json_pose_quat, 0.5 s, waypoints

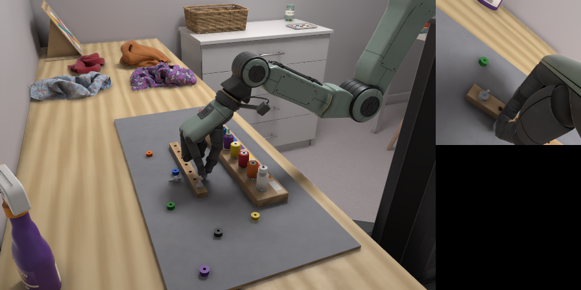R 681 37 43, 2 0 -100, 100 6 2, 0, tips 19 43 149, 23 61 150, 8 52 87, -13 49 77. Camera 867 746 512, -26 -83 -48, -95 30 0
{"arm": {"position": [0.681, 0.037, 0.043], "rotation": [0.006, 0.686, 0.728, 0.005], "gripper": 0.000, "thumb": [0.019, 0.043, 0.149], "index": [0.023, 0.061, 0.150], "middle": [0.008, 0.052, 0.087], "ring": [-0.013, 0.049, 0.077]}}

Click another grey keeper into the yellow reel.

{"arm": {"position": [0.680, 0.037, 0.049], "thumb": [0.021, 0.055, 0.146], "index": [0.024, 0.057, 0.148], "middle": [0.008, 0.052, 0.081], "ring": [-0.013, 0.049, 0.072]}}
